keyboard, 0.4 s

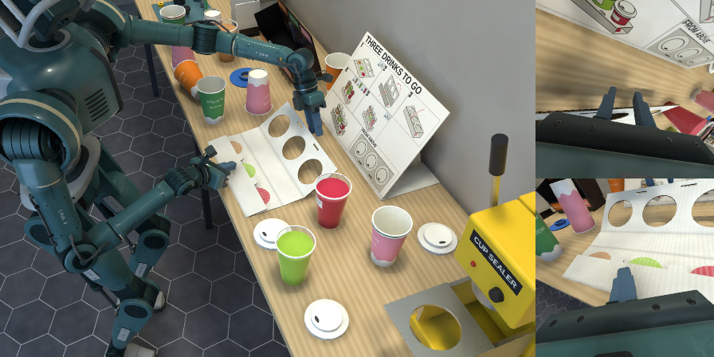R -108 1056 1098, 59 41 70, 77 -1 -64, 0. L 138 1000 1188, 24 90 -36, 39 -43 -82, 30. Base. Camera 1927, 0 71 70, 100 0 0

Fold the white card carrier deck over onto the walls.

L> d2 f2 w1
